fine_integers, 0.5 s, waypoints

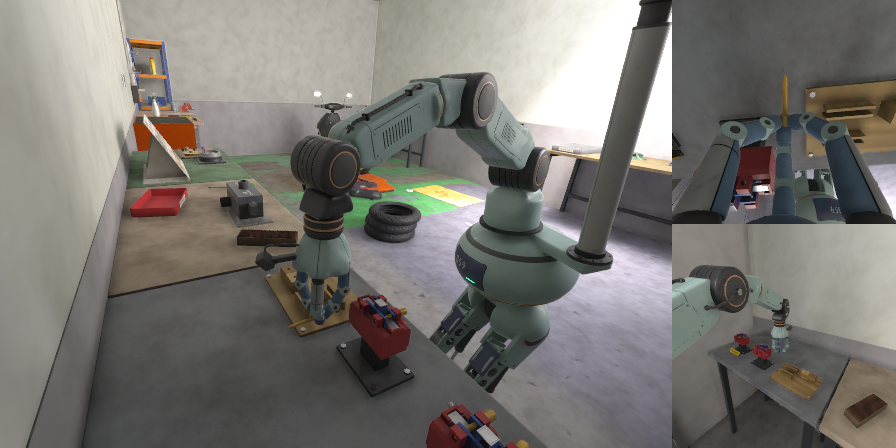R 574 314 79, 0 -1 -100, -33 -94 1, 3, tips 0 -11 146, 11 7 146, -5 3 145. Base. Camera 658 754 428, -21 -90 -38, -98 21 4
57362,31394,7949,30882,-5263,-55,345,0,-1103,14634,1095,669,14629,-469,251,14544,0,0,0

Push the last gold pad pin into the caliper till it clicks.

54111,31968,15642,30958,-5218,-89,0,100,-197,14135,51,-274,13921,134,-150,14143,10,-41,0
